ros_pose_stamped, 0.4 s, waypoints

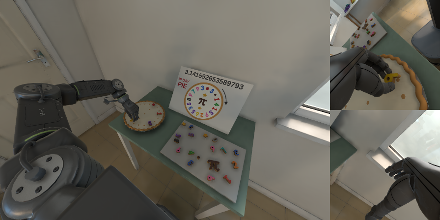R 522 -317 328, 0 0 -100, 100 0 0, 81, tips 13 -10 103, 18 89 104, 3 90 105, -11 90 102, -24 88 86. L 389 462 76, 0 0 -100, -1 100 0, 15, tips 13 -25 105, 20 -53 105, 5 -52 105, -8 -35 50, -18 -34 46. Base. Camera 121 47 582, 59 41 -69, 57 -82 0
right_pose: {position: {x: 0.5217, y: -0.3173, z: 0.3280}, orientation: {x: -0.707, y: -0.707, z: 0.001, w: 0.000}}
right_gripper: {position: 0.0806}
right_thumb: {thumb_x: 0.0125, thumb_y: -0.0104, thumb_z: 0.1033}
right_index: {index_x: 0.0177, index_y: 0.0890, index_z: 0.1043}
right_middle: {middle_x: 0.0033, middle_y: 0.0896, middle_z: 0.1053}
right_ring: {ring_x: -0.0105, ring_y: 0.0899, ring_z: 0.1022}
right_little: {little_x: -0.0237, little_y: 0.0878, little_z: 0.0858}
left_pose: {position: {x: 0.3890, y: 0.4619, z: 0.0757}, orientation: {x: -0.004, y: 1.000, z: -0.001, w: 0.000}}
left_gripper: {position: 0.0145}
left_thumb: {thumb_x: 0.0125, thumb_y: -0.0253, thumb_z: 0.1045}
left_index: {index_x: 0.0203, index_y: -0.0528, index_z: 0.1052}
left_middle: {middle_x: 0.0054, middle_y: -0.0521, middle_z: 0.1051}
left_ring: {ring_x: -0.0080, ring_y: -0.0349, ring_z: 0.0502}
left_little: {little_x: -0.0180, little_y: -0.0336, little_z: 0.0456}
base: {forward: 0.0000, left: 0.0000, turn_left: 0.000}

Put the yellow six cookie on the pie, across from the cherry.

right_pose: {position: {x: 0.5216, y: -0.3174, z: 0.3281}, orientation: {x: -0.707, y: -0.707, z: 0.001, w: 0.001}}
left_pose: {position: {x: 0.3894, y: 0.4604, z: 0.0675}, orientation: {x: -0.030, y: 1.000, z: -0.001, w: -0.001}}
left_gripper: {position: 0.0001}
left_thumb: {thumb_x: 0.0135, thumb_y: -0.0314, thumb_z: 0.1032}
left_index: {index_x: 0.0201, index_y: -0.0496, index_z: 0.1046}
left_middle: {middle_x: 0.0053, middle_y: -0.0502, middle_z: 0.1045}
left_ring: {ring_x: -0.0080, ring_y: -0.0350, ring_z: 0.0501}
left_little: {little_x: -0.0178, little_y: -0.0337, little_z: 0.0458}
base: {forward: -0.0001, left: 0.0001, turn_left: 0.000}
